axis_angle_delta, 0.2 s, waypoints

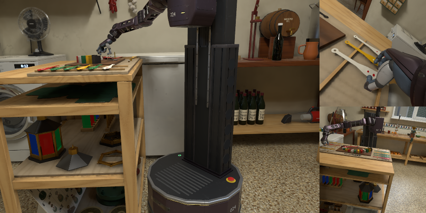R 110 -729 866, 11 13 -98, 77 -63 0, 24, tips 13 14 91, 13 65 92, 5 36 62, -8 34 55, -18 33 50. Base. Camera 879 758 944, -62 -74 -27, -76 65 -2

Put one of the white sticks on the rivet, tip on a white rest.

position: -0.1 0.1 0.0; gripper: 2.4; thumb: 0.0 0.0 0.0; index: 0.0 0.0 0.0; middle: 0.0 0.0 -0.1; ring: 0.0 0.0 0.0; little: 0.0 0.0 -0.1
base: 0.0 0.0 0.0
